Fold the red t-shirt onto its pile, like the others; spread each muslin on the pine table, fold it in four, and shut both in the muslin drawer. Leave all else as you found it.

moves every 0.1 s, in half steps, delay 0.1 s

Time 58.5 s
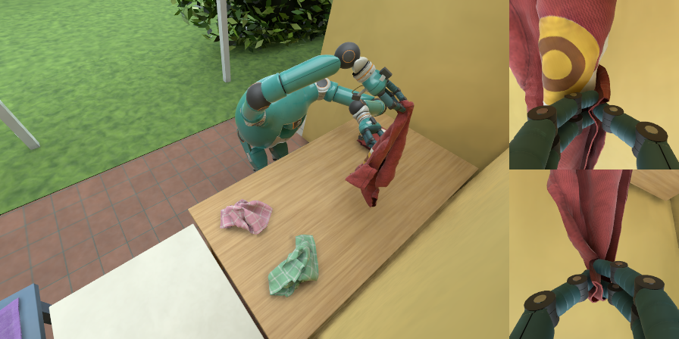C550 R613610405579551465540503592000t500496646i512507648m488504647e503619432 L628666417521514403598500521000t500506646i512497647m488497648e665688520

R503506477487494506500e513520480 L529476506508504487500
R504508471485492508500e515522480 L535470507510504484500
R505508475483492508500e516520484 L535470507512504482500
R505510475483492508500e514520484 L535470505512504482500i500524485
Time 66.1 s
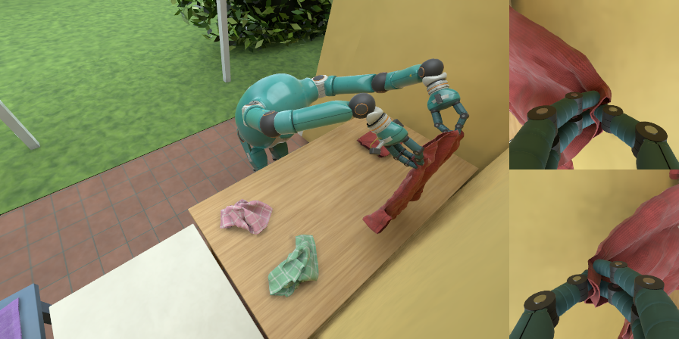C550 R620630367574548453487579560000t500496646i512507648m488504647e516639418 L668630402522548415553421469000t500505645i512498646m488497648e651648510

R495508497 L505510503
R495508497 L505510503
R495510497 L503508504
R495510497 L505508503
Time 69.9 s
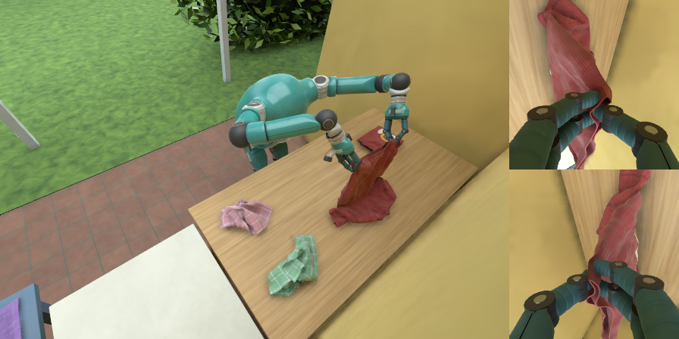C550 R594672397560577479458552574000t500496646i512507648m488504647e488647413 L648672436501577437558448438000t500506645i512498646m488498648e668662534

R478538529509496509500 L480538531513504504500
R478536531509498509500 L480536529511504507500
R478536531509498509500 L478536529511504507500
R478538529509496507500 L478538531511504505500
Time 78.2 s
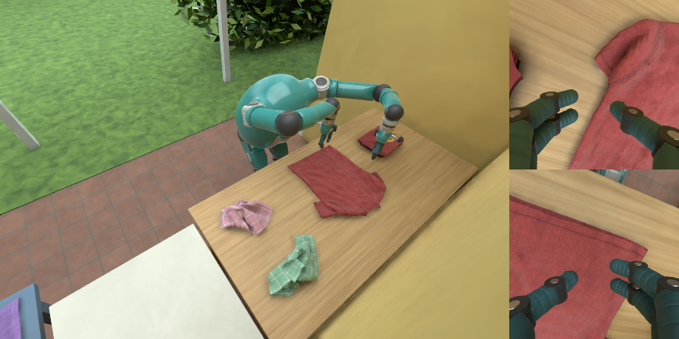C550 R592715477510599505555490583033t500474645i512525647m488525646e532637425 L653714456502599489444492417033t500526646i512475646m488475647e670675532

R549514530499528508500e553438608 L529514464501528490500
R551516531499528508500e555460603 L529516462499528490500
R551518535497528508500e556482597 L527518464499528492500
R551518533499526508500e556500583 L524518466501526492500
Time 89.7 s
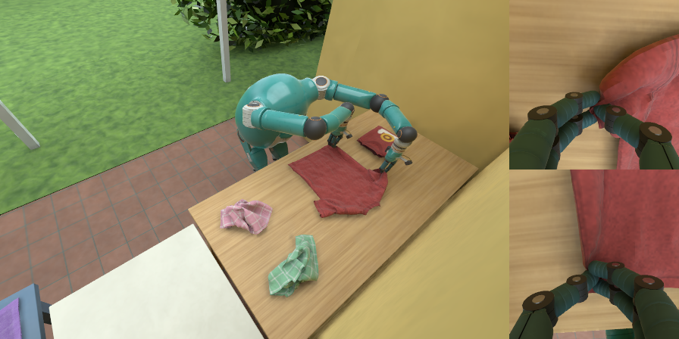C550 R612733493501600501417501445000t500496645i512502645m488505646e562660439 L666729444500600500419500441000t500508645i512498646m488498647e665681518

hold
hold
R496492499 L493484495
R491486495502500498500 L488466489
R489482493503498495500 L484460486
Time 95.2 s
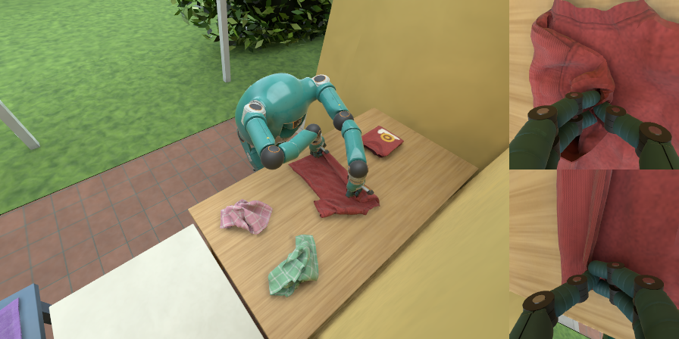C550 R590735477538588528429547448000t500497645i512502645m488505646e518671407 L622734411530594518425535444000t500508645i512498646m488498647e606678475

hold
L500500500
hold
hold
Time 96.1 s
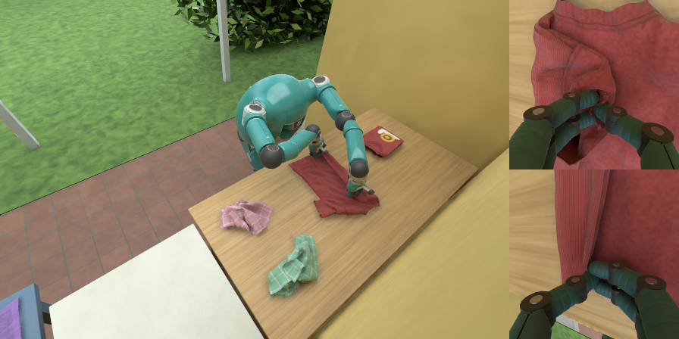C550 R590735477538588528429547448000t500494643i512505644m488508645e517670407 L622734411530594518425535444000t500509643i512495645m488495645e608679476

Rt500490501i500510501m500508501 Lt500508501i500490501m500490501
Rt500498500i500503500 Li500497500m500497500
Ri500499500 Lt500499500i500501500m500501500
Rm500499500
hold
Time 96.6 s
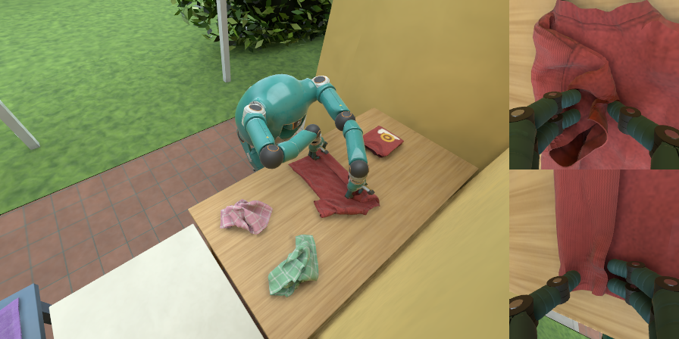C550 R590735477538588528429547448028t500477645i512522646m488522647e517670407 L622734411530594518425535444028t500523645i512478647m488478646e608679476

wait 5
R491486493 L492486497
R480474487 L485470496
R476468485 L481464497498500502500
R478468485498500502500 L484466498496500503500
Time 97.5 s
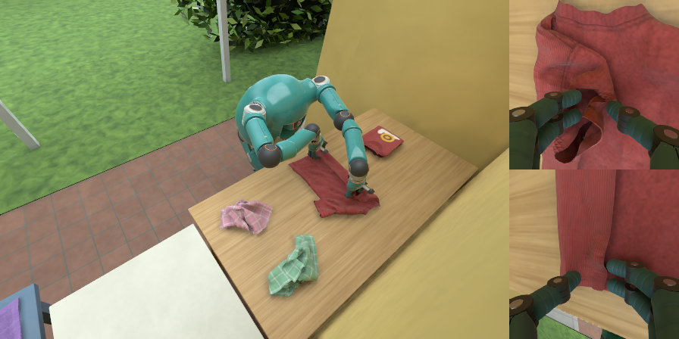C550 R588732475538588528429547448027t500477645i512521647m488521647e513668407 L621731411530594518425535444026t500522646i512479647m488479647e605677475

R480468485495498507500 L488468500491502507500
R480468487493498511500 L488470502486502512500
R482468486491500511500 L488470504482500515500
R484468484491500511500 L487470506480500517500
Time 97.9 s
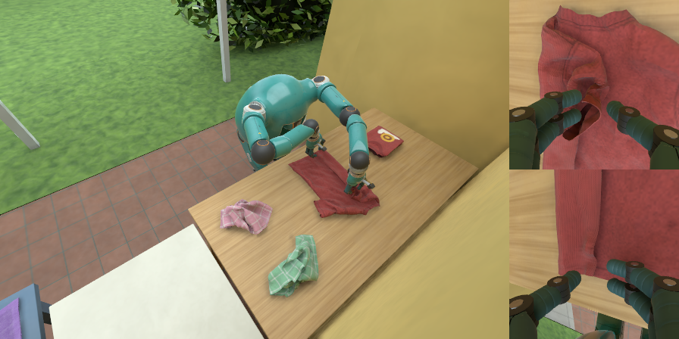C550 R583725472534591525427542446027t500477645i512521647m488521647e508663407 L617724410525596511422527443026t500522646i512479647m488479647e614672478

R483466482492500513500 L487470506480502517500
R484466484492500513500 L489474508482502515500
R491478491 L493484505487502510500
R497494496498500502500 L496494503
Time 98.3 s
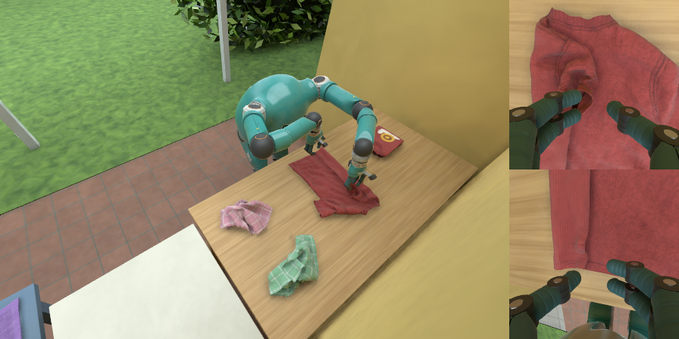C550 R580719469527594520424533444027t500477645i512521647m488521647e507657409 L615718411516599498420511441026t500522646i512479647m488479647e629669484

R500500498 L498500500500500502500
hold
R498500498t500497500i500503500m500503500 L502500502t500502500i500499500m500499500
R477496483496502503500e472486502 L510494515498500502500
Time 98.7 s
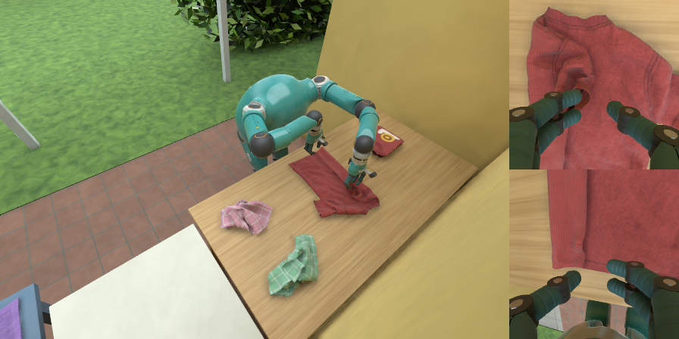C550 R579717468525595518424531443027t500477645i512521647m488521647e507656409 L614717411512599494420506441026t500522646i512479647m488479647e631669485

R455488464495504505500 L520488529499500504500t500501500
R445486455493506505500 L522486539497500505500m500499500
R447488451493506505500 L518490542497500506500
R455488450493504505500 L512488541497500506500
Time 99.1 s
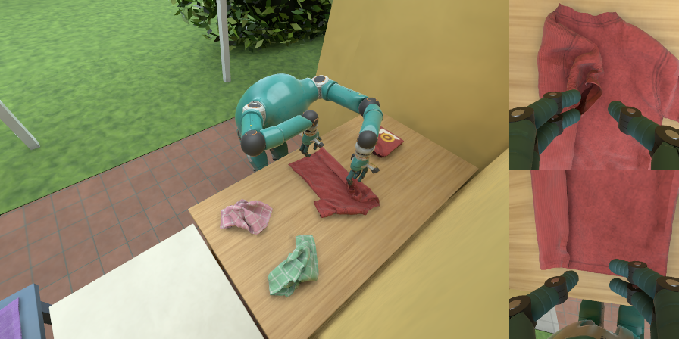C550 R572715462523596515422528444032t500475645i512524647m488524647e497654409 L616715416510599493419504441029t500524646i512478647m488478647e638668490

R458490447493504505500 L508488539497500506500
R462492447493506505500 L504492540497500505500
R468494448493506505500 L499494538497500505500
R475496451493504505500 L493494539499500506500
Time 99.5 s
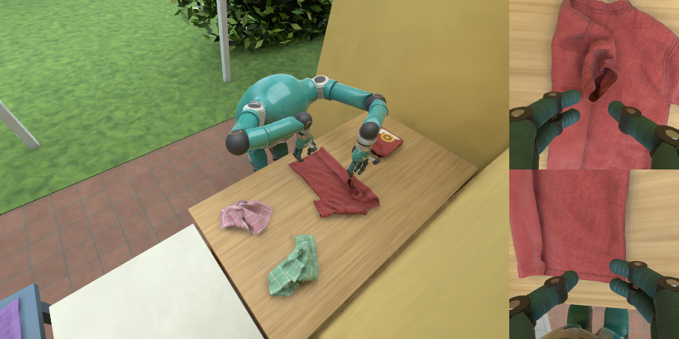C550 R562713450520598508418522446032t500474645i512524647m488524647e483655410 L618713426506599489419498441029t500524646i512478647m488477647e648668497

R479496452493504505500 L489496538499500506500
R485498452493506505500e481498507 L483498539499500506500
R491500449495506505500e489498506 L479500539499500506500
R498502446495506507500e498500500 L471500540501500506500
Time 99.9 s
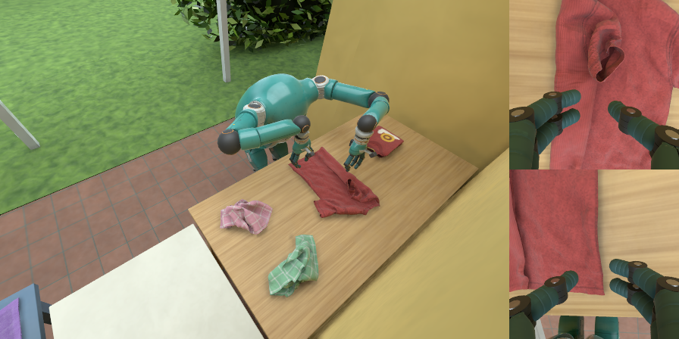C550 R557712439517598503416516448032t500474645i512524647m488524647e476655412 L616712434502599487419494441029t500524646i512478647m488477647e653668503

R502504439497506508500 L464502543503500506500
R507506434497506508500 L454504547503502506500
R511508432497506506500 L448504548503502506500e503496504
R514508429497506506500 L446504546503500506500e500494502
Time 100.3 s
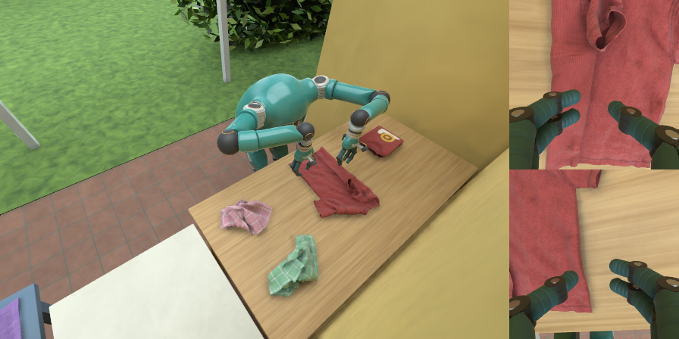C550 R557713426512599500413510452032t500474645i512524647m488524647e477656412 L607712443498599488420491441029t500524646i512478647m488477647e656669506

R515510431497508506500 L444504544503500506500
R517512435497508506500 L443506540503500508500
R520512441497506506500 L444506536503500508500
R521512449497506506500 L447506528
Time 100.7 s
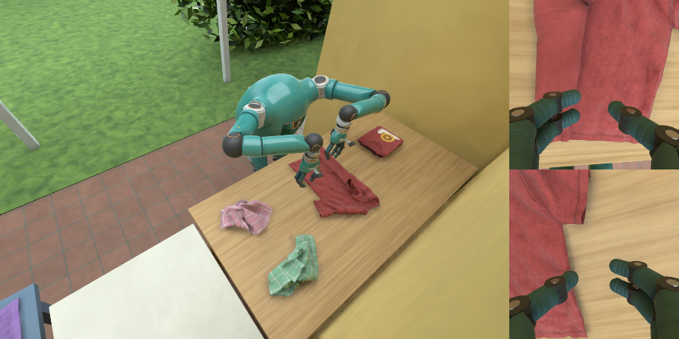C550 R561715411507600498410505456032t500474645i512524647m488524647e482658410 L595713453494599489420488441029t500524646i512478647m488477647e655668506

R520512457497506506500 L450508519504502501500
R519514461499504504500 L451512513
R519514465500504502500 L451514509506500497500
R518516469e524502497 L448516505505500495500
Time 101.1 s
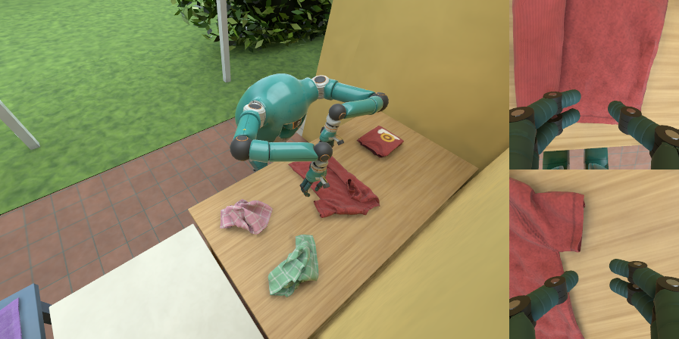C550 R565718401502600496408500460032t500474645i512524647m488524647e489660408 L584715457492599491420488442029t500524646i512478647m488477647e651669501

R518518469502504500500 L444520502505500495500
R520520473502504500500 L441524498505500495500
R521522475502504502500 L441528494505500495500
R521524477 L438530488503500495500
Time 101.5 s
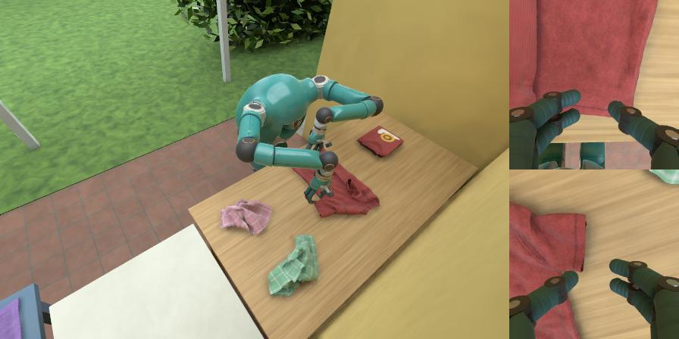C550 R570722394501600498407501462032t500474645i512524647m488524647e495661407 L572719458495600496420494441029t500524646i512478647m488477647e641669492

R522524481500502500500 L438532487503500495500
R522526487502504500500 L437534483505500495500
R523526489502504502500 L440534478506500497500
R515518494 L462522485
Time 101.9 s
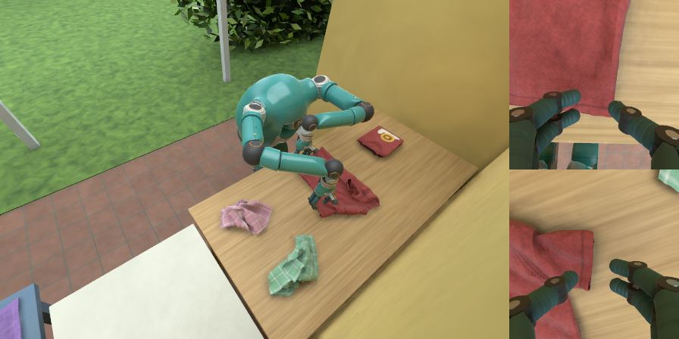C550 R574727390500600499406500465032t500474645i512524647m488524647e501665406 L559726455499600499419499441029t500524646i512478647m488477647e628671483

L485508494500500500500
L498500500
hold
L502502500
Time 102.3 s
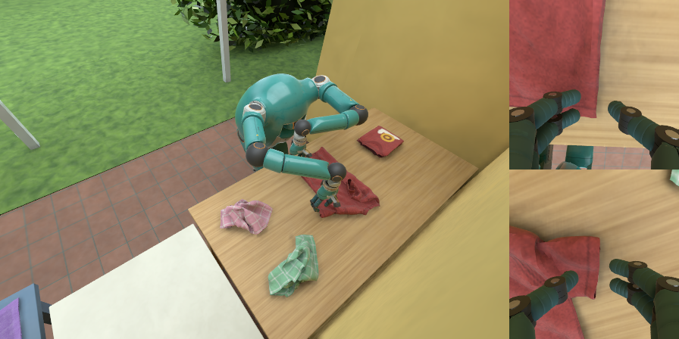C550 R576729390500600500406500465032t500474645i512524647m488524647e503666406 L553729453500600501419500441029t500524646i512478647m488477647e622673480

R502508498 L500508500
R504516497 L496516503
R504522497 L495522505
R502520498 L495522505498500500500
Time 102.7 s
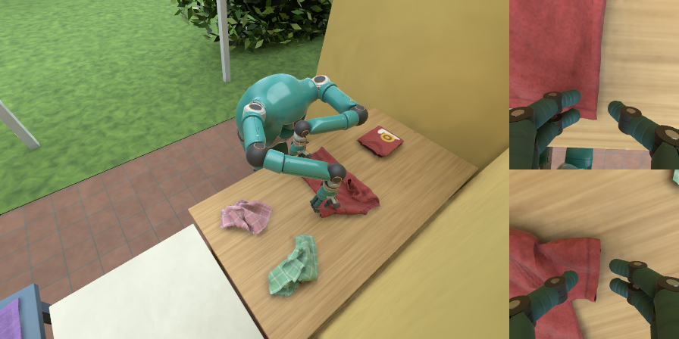C550 R577731389500600500406500465032t500474645i512524647m488524647e504667406 L553731453500600501419500441029t500524646i512478647m488477647e622674480

R502520498 L495522505
R502520498 L496522503
R502514498 L498514502
hold
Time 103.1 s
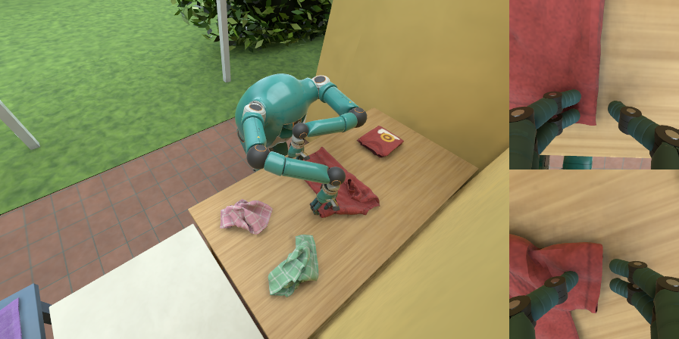C550 R577736389500600500406500465032t500474645i512524647m488524647e504669405 L552736454500600500419500441029t500524646i512478647m488477647e622677480

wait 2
R500500500
R500502500 L500502500
R500506500 L500504500
R500506500 L500506500
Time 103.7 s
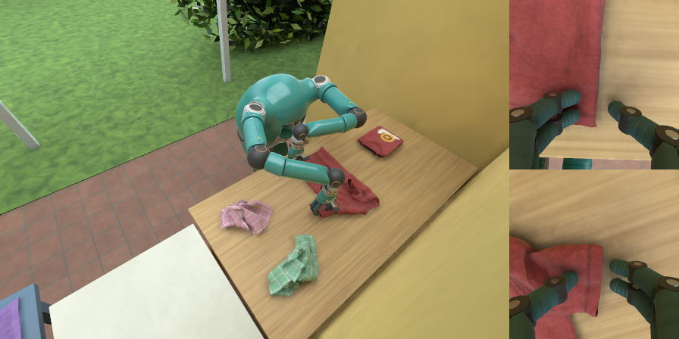C550 R577736389500600500406500465032t500474645i512524647m488524647e505669405 L552736454500600500419500441029t500524646i512478647m488477647e622677480

R500506500 L500506500
R500506500 L500506500
R500506500 L500506500
R500506500 L500506500
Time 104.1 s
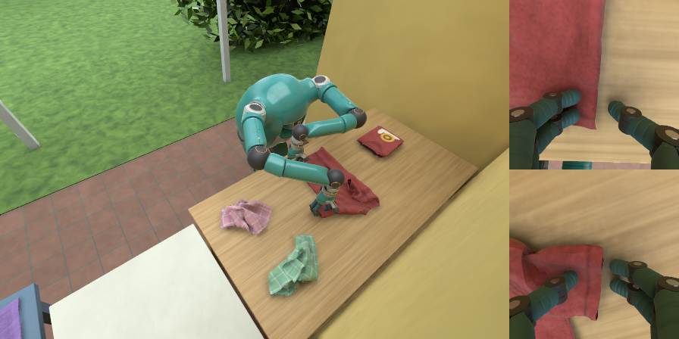C550 R577738389500600500406500465032t500474645i512524647m488524647e505670405 L552738454500600500419499441029t500524646i512478647m488477647e622678480

R500506500 Li500499500
R500508500
hold
Rt500499501
L500506498500500500500i500499501
Lm500500501
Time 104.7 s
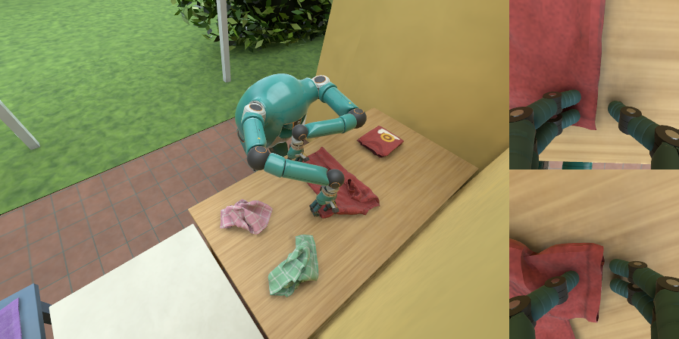C550 R577738389500600500406500465032t500475645i512524647m488524647e505670405 L552738454500600500419500441029t500524646i512478646m488478646e622678480

Rt500498501
Rt500504501i500495500m500495500 L500506500t500495500i500504501m500504501
L500504500i500505500m500505500
Rt500505500i500495500m500495500 Lt500495500i500505500m500505500
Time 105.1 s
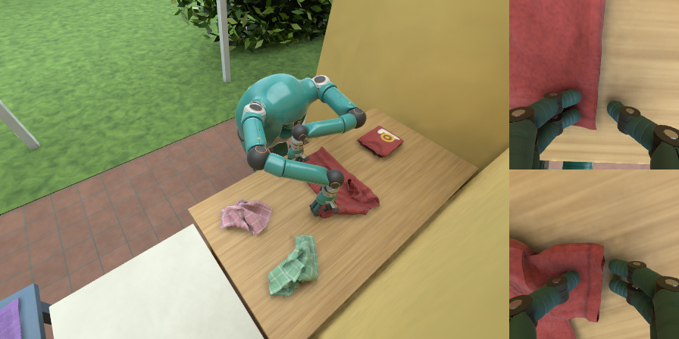C550 R578738389501600500406501465028t500477646i512522647m488522647e505670405 L552738454500600500419500441025t500521646i512479647m488479647e622678480

Rt500506500i500495500m500495500 Lt500495500i500506500m500505500
Rt500506500i500495500m500495500 Lt500495500i500505500m500505500
R496506499t500505500i500495500m500495500 Lt500495500i500505500m500505500
Rt500505500i500495500m500495500 Lt500495500i500505500m500505500
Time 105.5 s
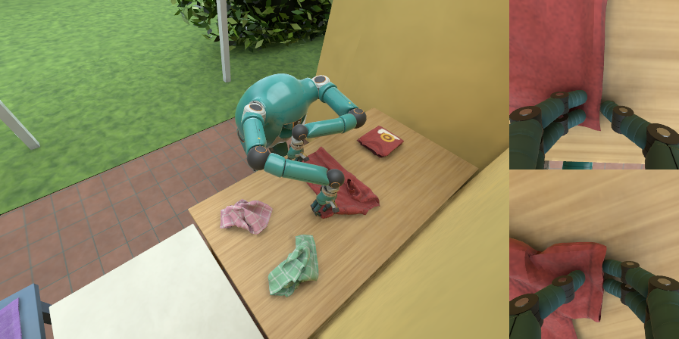C550 R578738389501600500406501465017t500482646i512516647m488516647e505670405 L552738454500600500419500441013t500515646i512485647m488484646e622678480

Rt500505500i500495500m500495500 Lt500495500i500505500m500505500
R498508498t500505500i500495500m500495500 Lt500495500i500505500m500504500
Rt500505500i500495500m500495500 L500506498t500494500i500505500m500504500
Rt500505500i500495500m500495500 Lt500494499i500505500m500504500
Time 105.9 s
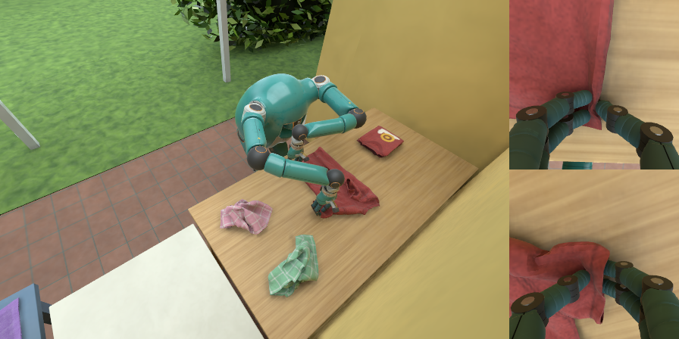C550 R578738389501600500406500465006t500488645i512511647m488511647e505670405 L552738454500600500419500441003t500510646i512490647m488489646e622678480

Rt500505500i500494500m500495500 Lt500494499i500505500m500504500
Rt500505500i500494500m500495500 Lt500493499i500505500m500505500
Rt500499500i500494500m500494500 Lt500498499i500501500m500505500
Rt500499500i500494499m500494500 L500506500t500490495i500508497m500507497
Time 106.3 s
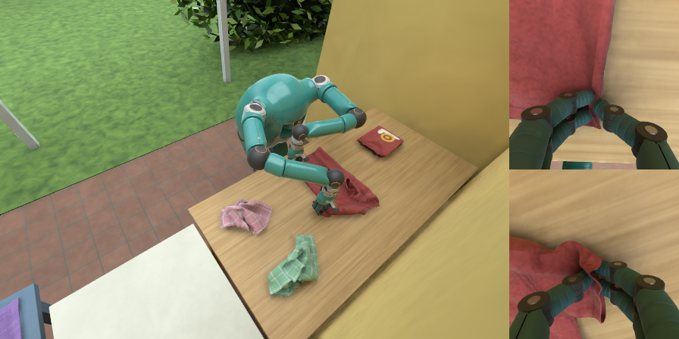C550 R578738389501600500406500465000t500492646i512506648m488506647e505670405 L552737454500600500419500441000t500507647i512492648m488491647e622677480

R496508499t500509496i500492496m500493496 L500506500t500478487i500518491m500516492
R498506498t500522489i500484491m500485491 Lt500468479i500526486m500524487
Rt500532481i500476486m500478486 Lt500467477i500527485m500525486
Rt500532480i500475485m500476486 Lt500469479m500523487
hold
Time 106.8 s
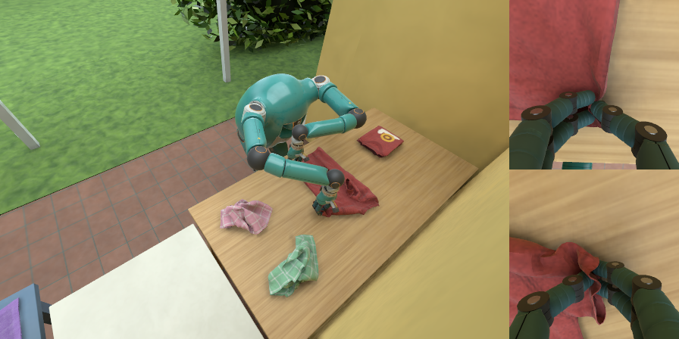C550 R577738389500600500406500465000t500493645i512503647m488504646e505670405 L552738454500600500419500441000t500505645i512493647m488494646e622678480

hold
R498508498t500530480
L498506500
hold
hold
hold
hold
R498506498
hold
hold
R498508500
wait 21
R498490498 L500494500
R500472500 L500486500
R502458500 L502480502
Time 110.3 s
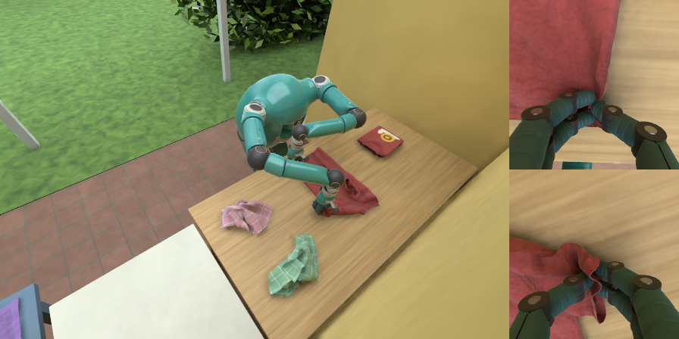C550 R577738389500600500406500465000t500493645i512503647m488503646e505670405 L552737454500600500419500441000t500505645i512493647m488495646e622677480

R502458502 L503478504
R505460503502498500500 L505480503
R511462507 L506482503498500502500
R516464510500496500500 L509482507497500505500
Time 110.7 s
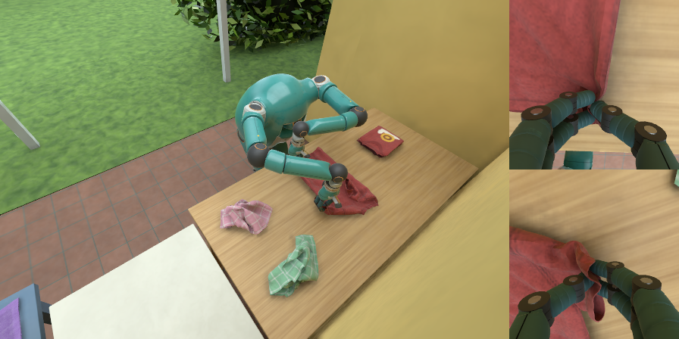C550 R578730389500600500406500465000t500493645i512503647m488503646e505666406 L552733454500600500419500441000t500505645i512493647m488495646e622675480

R520466513500494500500m500477486 L511484509497500505500
R524466515500494502500 L514486510499500504500
R527470516500494502500 L516488510499500504500
R529474516500494502500 L516490510497500506500
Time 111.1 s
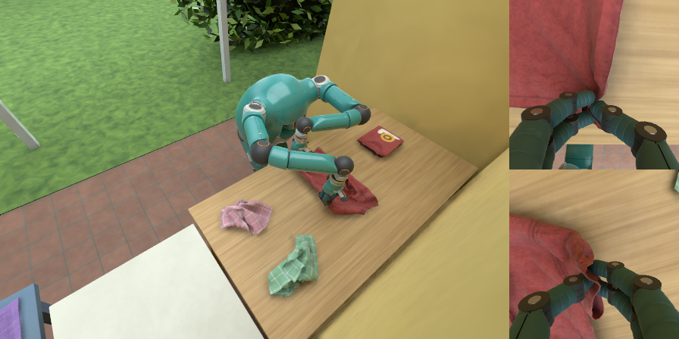C550 R581722391500600500408500462000t500493645i512503647m488503646e509664407 L554730456497600497419496441000t500505645i512493647m488495646e627674482

R529478516498492502500 L514492510495500507500
R531482520497492505500 L514494510495500507500
R531482522495492507500 L516494510495500509500
R533484522495492509500 L518496512495500509500
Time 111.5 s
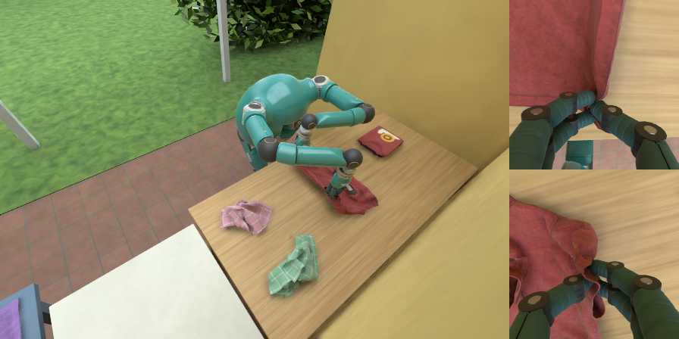C550 R588716396498600499410498456000t500493645i512503647m488503646e516661409 L558727458492599494420490441000t500505645i512493647m488495646e633674485

R536484523495492507500 L516496512495500507500
R536488523495490507500 L516496512495500507500
R534490524495490507500 L516496512495500509500
R534494524495492507500 L518498510495500509500
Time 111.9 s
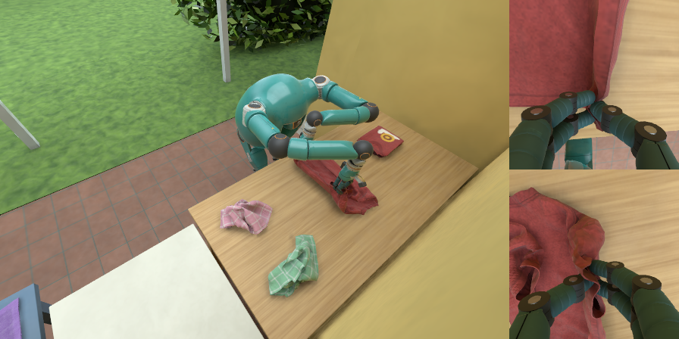C550 R595713401492600495413491451000t500493645i512503647m488503646e526659412 L561726461486599490421483442000t500505645i512493647m488495646e639675489

R533498522495492507500e539492521 L516500510495500507500
R531506522495492507500e539494521 L516502512495500507500
R531510520495492507500 L516504512495500509500
R531518520497492506500 L518506512495500509500
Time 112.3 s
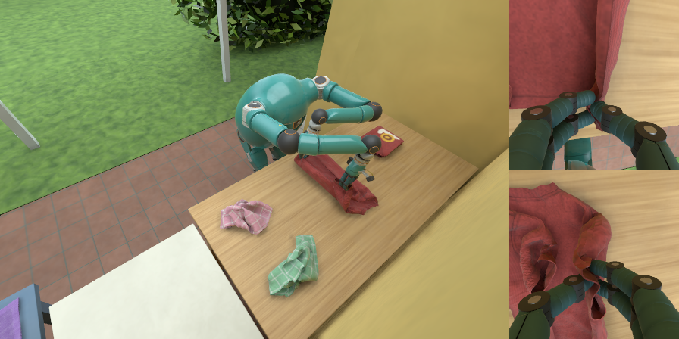C550 R602712406488599490417484446000t500493645i512503647m488503646e535658416 L564726463481597486422476442000t500505645i512493647m488495646e646677494

R531524520497490506500 L518508512493500509500
R529528520497490506500 L516510510493500509500
R529528522497492506500 L516510510495500507500
R529528520497492506500 L516510512495500507500
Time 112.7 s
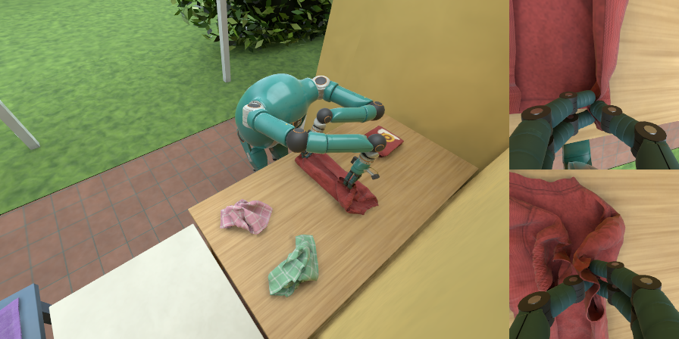C550 R609717410484598487422479441000t500493645i512503647m488503646e543660421 L568728465474595481424468444000t500505645i512493647m488495646e653681501

R527528518495492507500 L516510512495500509500
R527528518495492507500 L516512512495500509500
R527526520497490506500 L516514512495500507500
R527526518497490506500 L516514510495500507500
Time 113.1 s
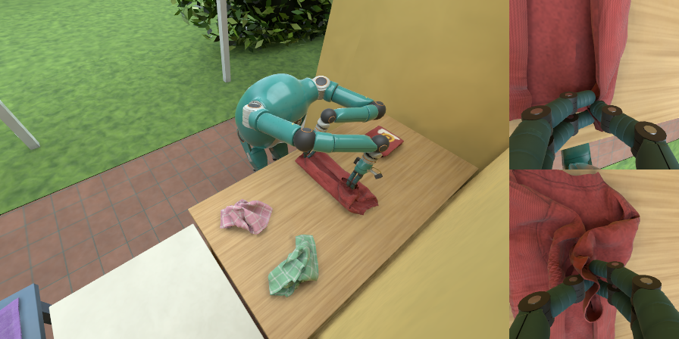C550 R615723414479596483427473437000t500493645i512503647m488503646e552664426 L571730468469592478426462445000t500505645i512493646m488495646e658685508

R525528519497492506500 L516514510495500509500
R525530519497492508500 L516516510495500509500
R522528515497492508500 L516516510495500507500
R514518510499494504500 L511512507
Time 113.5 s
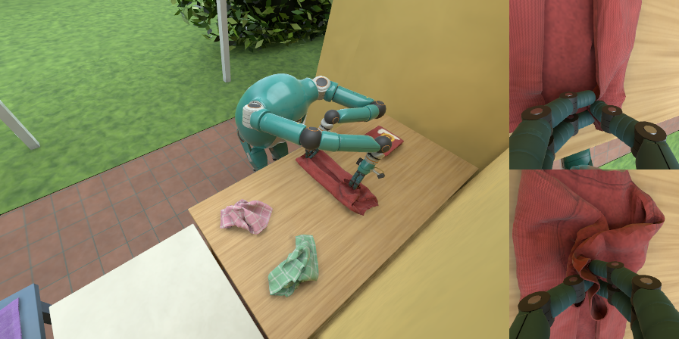C550 R619728418476595480432469434000t500493645i512503647m488503646e560668433 L574733470464590475428456447000t500505645i512493646m488495646e663690516

R505506503
L498500500500500500500
hold
L500500500
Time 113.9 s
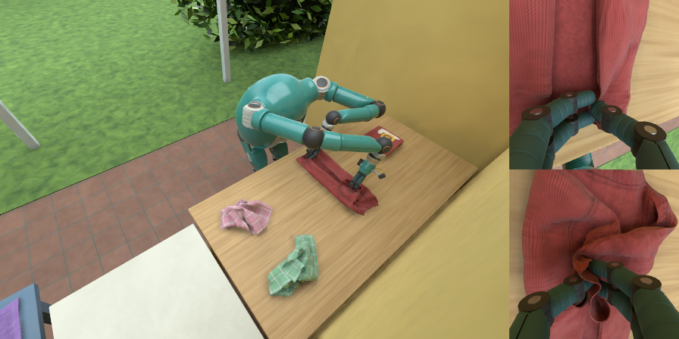C550 R622731420474594478435466432000t500493645i512503647m488503646e562670436 L576735471462589473429454448000t500505645i512493646m488495646e664691518

hold
Rt500526484i500480488m500481489 Lt500474483i500522489m500518490
Rt500511493i500494495m500495495 Lt500492493i500507495m500504496
Rt500493499i500510499m500510499 Lt500512499i500491499m500489500
Rt500488500i500514500m500514500 Lt500517500i500486500m500484501
Rt500486502i500515501m500515502 Lt500519502i500483502m500483502
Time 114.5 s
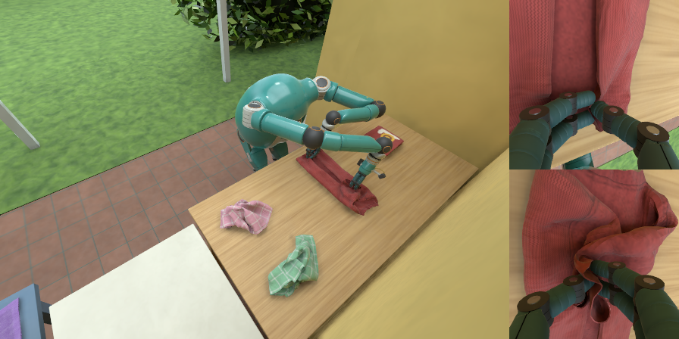C550 R622731420474594478435466432000t500493644i512505646m488506645e562670436 L575735471462589473429453448000t500506644i512493645m488493645e664691518

Rt500491502i500509501m500509502 Lt500510501i500491501m500491501
Rt500497501i500503501m500503501 Lt500503501
Lm500501500
Rt500501500i500499500m500499500 Lm500501500
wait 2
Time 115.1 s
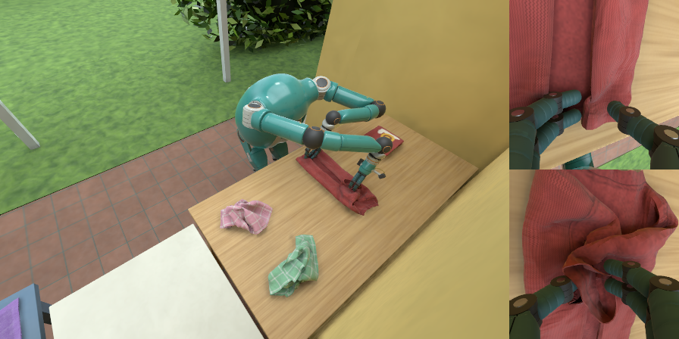C550 R622731420474594478435466432020t500481646i512518647m488518647e562670436 L575735471462589473429453448027t500523646i512478646m488479646e664691518

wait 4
R505496503503504495500 L507490505
R511492507505508491500 L514482510
R513490508506508487500 L516478512e513476520
R511492509506508487500 L516478512
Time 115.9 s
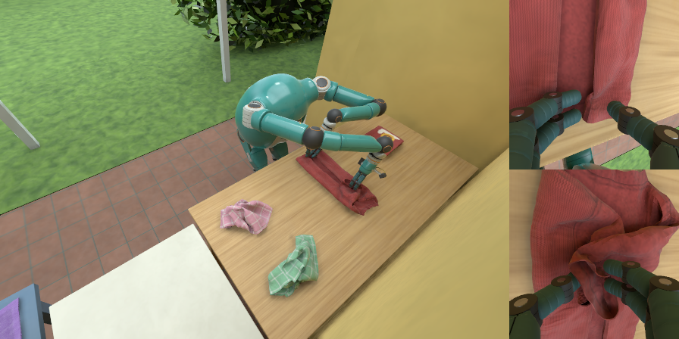C550 R623730420476595481432470433020t500481646i512518647m488518647e562670436 L577733472462589473429453448027t500523646i512478646m488479646e665690520

R509494507507508489500 L516480510
R509496509507506489500 L518480510
R509500507505504491500 L518480510504496499500
R509500505505504491500 L518480510506494497500
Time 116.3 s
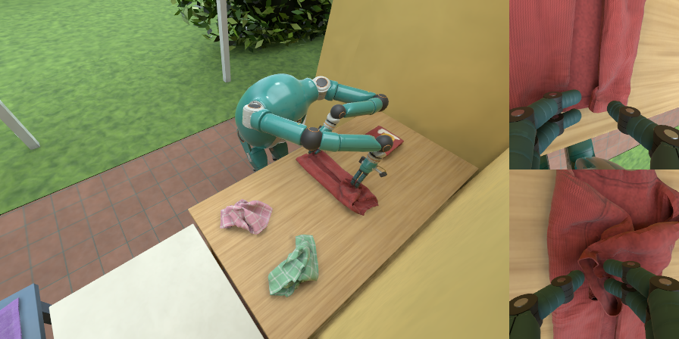C550 R625729422485598487426480436020t500481646i512518647m488518647e560669433 L581728475462589473429454447027t500523646i512478646m488479646e668685525

R509500507505504493500 L519482509505494495500
R507500507505504493500 L521482507506494497500
R507500507507504493500 L521484507506492497500
R507500505507504493500 L523484505506492497500
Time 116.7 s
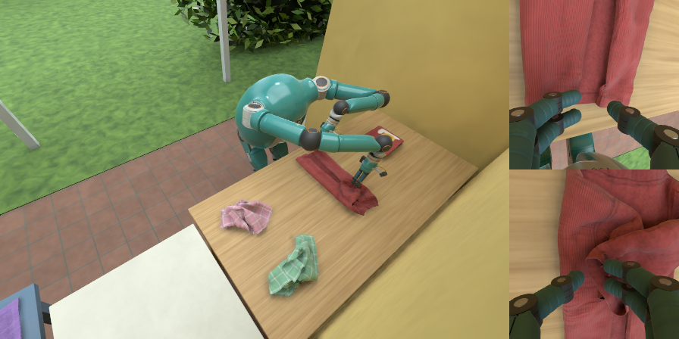C550 R627729424490599491423486437020t500481646i512518647m488518647e559669432 L585724477466591475431458442027t500523646i512478646m488479646e669681528

R507502505505504493500 L523484505506494497500
R507502505505504493500 L523484505506494497500
R507502505505504493500 L523484505506492497500
R505500503505504493500 L525484503506492497500
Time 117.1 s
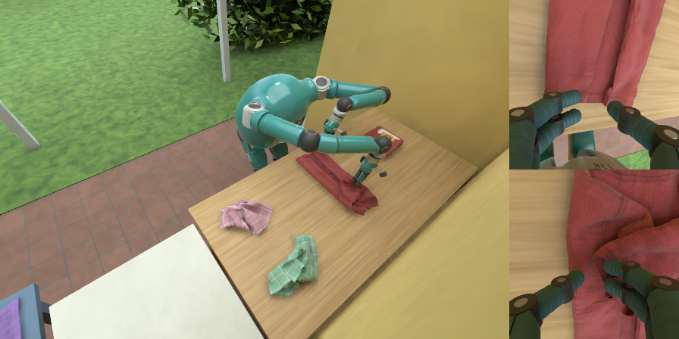C550 R629729425495600496421493439020t500481646i512518647m488518647e557670430 L590720478469592477433461436027t500523646i512478646m488479646e670678531

R505500503505504493500 L527486502505494495500
R505500503505502493500 L525488503506494497500
R503502504503502495500 L516492500504496497500
hold
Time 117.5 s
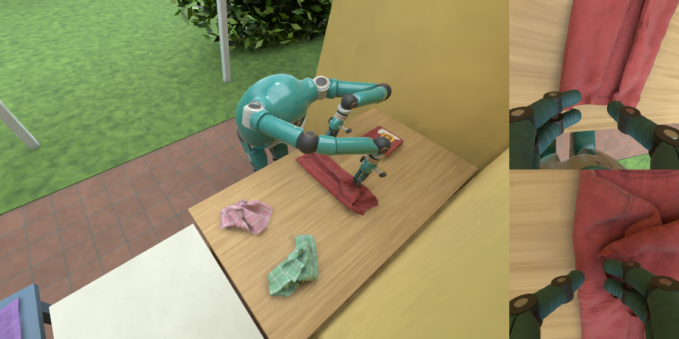C550 R630729426499600500419499441020t500481646i512518647m488518647e556670429 L596717479472594479436465431027t500523646i512478646m488479646e671675535

hold
hold
R500502500
R500506500
R502510500
